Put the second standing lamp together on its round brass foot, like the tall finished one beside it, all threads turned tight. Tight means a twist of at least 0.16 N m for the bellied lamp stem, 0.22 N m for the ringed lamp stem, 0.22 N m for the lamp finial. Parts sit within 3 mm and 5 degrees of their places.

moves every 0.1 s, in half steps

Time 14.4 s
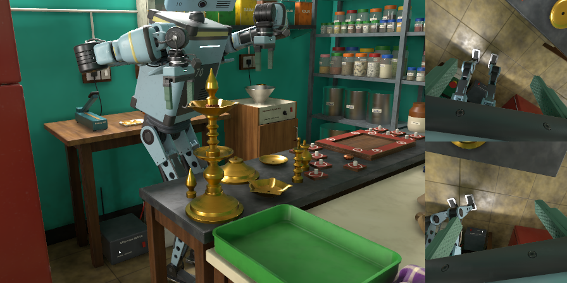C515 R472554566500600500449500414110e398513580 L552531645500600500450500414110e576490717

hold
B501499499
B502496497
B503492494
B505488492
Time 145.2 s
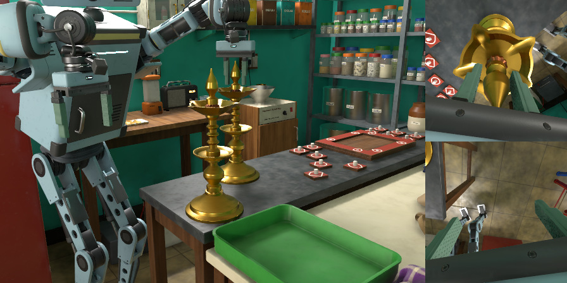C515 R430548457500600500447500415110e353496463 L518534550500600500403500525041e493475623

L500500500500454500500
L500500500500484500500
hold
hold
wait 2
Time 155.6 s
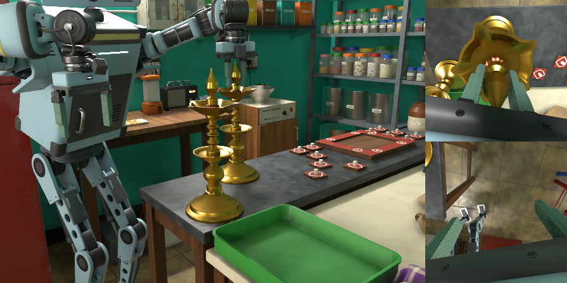C515 R430548457500600500447500415110e353496463 L518535550500600501596500527032e498484624

L498498501498608501500
L498498501500608503500
L498498501500608503500
L498498501500608503500
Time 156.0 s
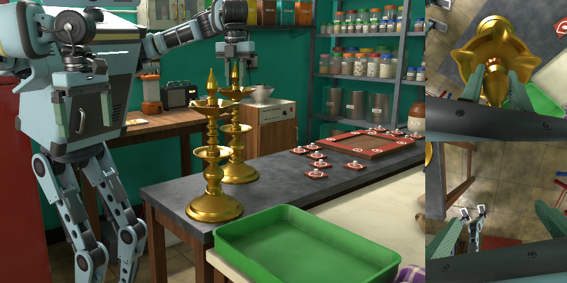C515 R430548457500600500447500415110e353496463 L518535550501600500586499448032e499487625

L498498501500608503500
L498498501501608504500
L500498500501608502500e499502496
L501498502501608502500
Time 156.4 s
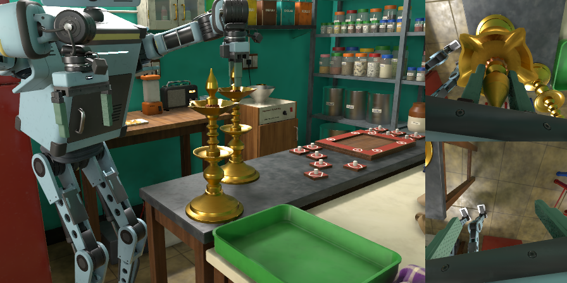C515 R430548457500600500447500415110e353496463 L518535550500600499521499402032e500489625

L501498502503608500500
L501498502503606500500
L500498500502596499500
L500498500502582499500
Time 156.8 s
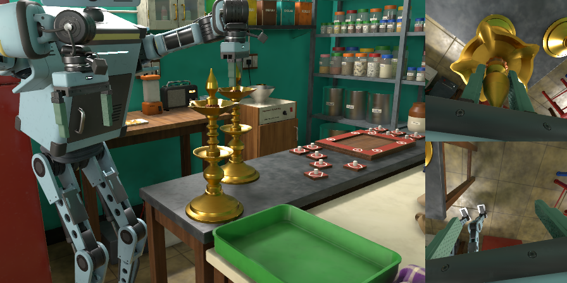C515 R430548457500600500447500415110e353496463 L518535551500600499449499414032e500491625

L500498500500566500500
L500498500500552500500
L500498500502538499500
L500498500500526500500
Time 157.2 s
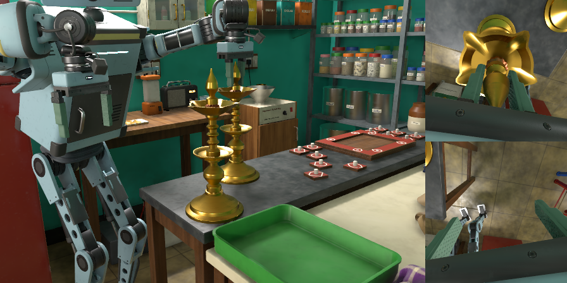C515 R430548457500600500447500415110e353496463 L518535551500600500423500436033e500492625

L500498500500516500500
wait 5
L498496501
hold
hold
L498496501500502500523
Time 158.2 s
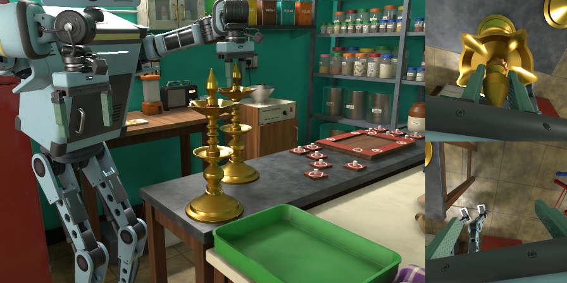C515 R430548457500600500447500415110e353496463 L518535551500600500421500439032e500492625

hold
hold
hold
hold
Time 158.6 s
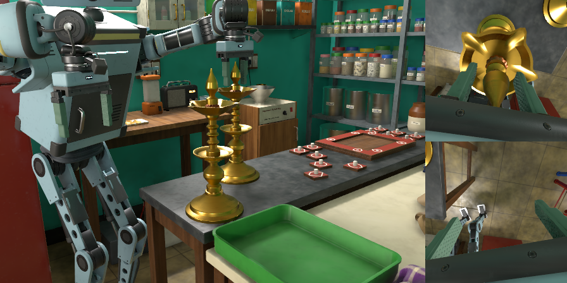C515 R430548457500600500447500415110e353496463 L518534551500600500420500440055e500492625

hold
L500482500
L500450500
L496436505
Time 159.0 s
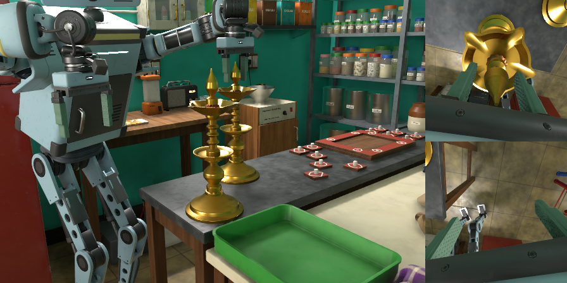C515 R430548457500600500447500415110e353496463 L518529551500600500420500440055e499489624

L489446515
L477468536e506480540
L458494562e517488572
L445516581e522504592
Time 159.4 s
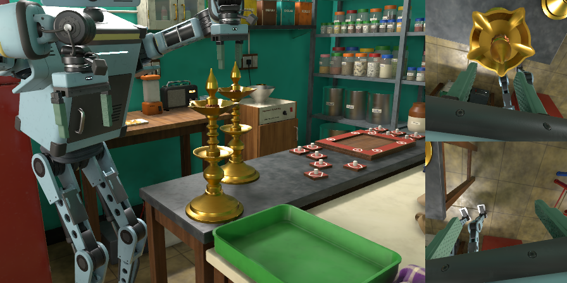C515 R430548457500600500447500415110e353496463 L513522558500600500420500440055e501485633

L437524594e519510602
L435528598e512512599
L434526599e505514600
L437524594e499514594
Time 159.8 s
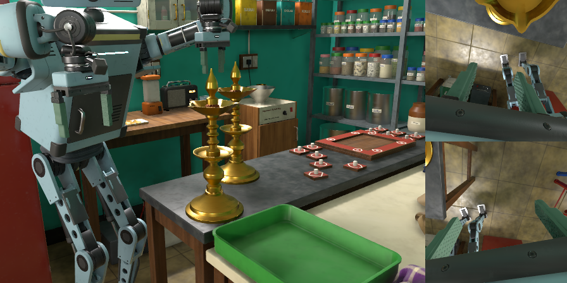C515 R430548457500600500447500415110e353496463 L499527579501600499420500440055e504488655

L444524587e494512581
L454520573
L465516555
L477510536
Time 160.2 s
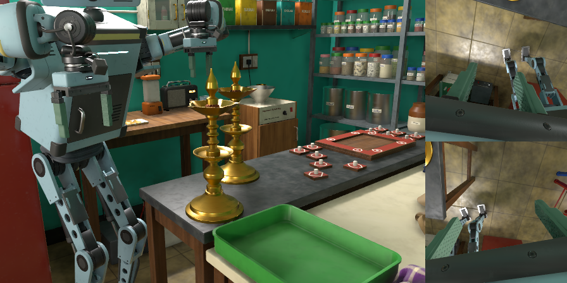C515 R430548457500600500447500415110e353496463 L489532595500600499420500440055e503490670

L489504515
L497500502501500502500
hold
L500500500
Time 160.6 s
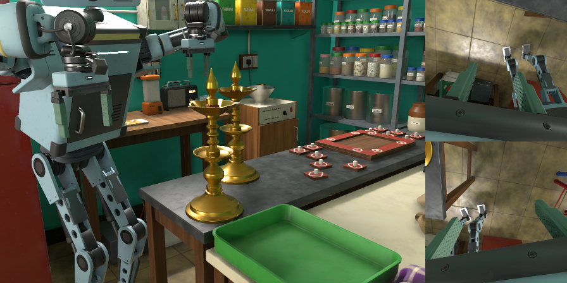C515 R430548457500600500447500415110e353496463 L488532597500600500420500440055e502491672

hold
hold
L500502500
L502502499
hold
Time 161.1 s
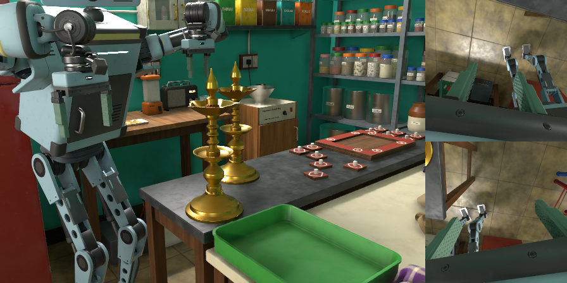C515 R430548457500600500447500415110e353496463 L488533597500600500420500440055e502491672

L500500500
hold
hold
hold
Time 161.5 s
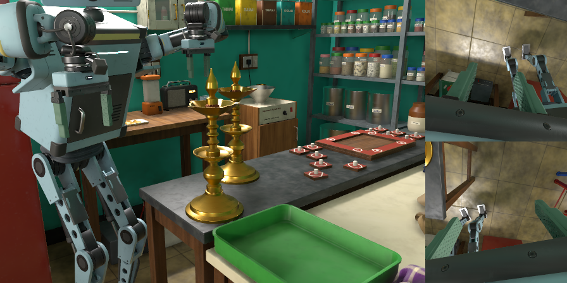C515 R430548457500600500447500415110e353496463 L488533597500600500420500440055e502491672

hold
hold
hold
hold
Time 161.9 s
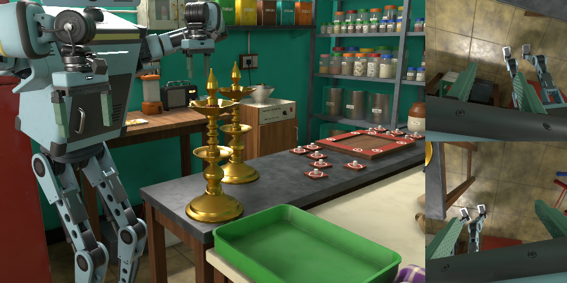C515 R430548457500600500447500415110e353496463 L488533597500600500420500440055e502491672

done
